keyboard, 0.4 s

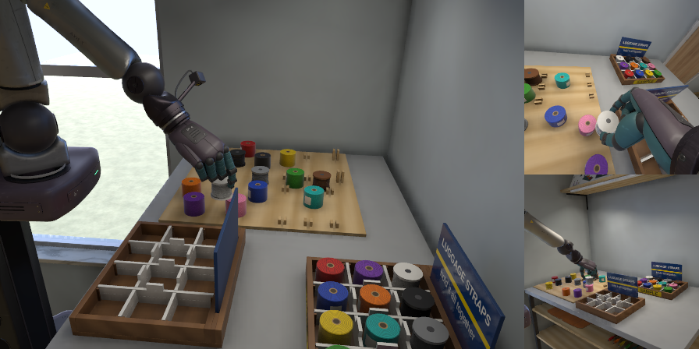R -76 346 745, 22 94 27, 76 0 -65, 27, tips 15 17 124, 15 74 125, 7 44 64, -10 42 57, -22 41 52. Base. Camera 455, 1 41 91, 100 -2 0

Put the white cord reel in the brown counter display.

> d1 f2 s64 e9 x15
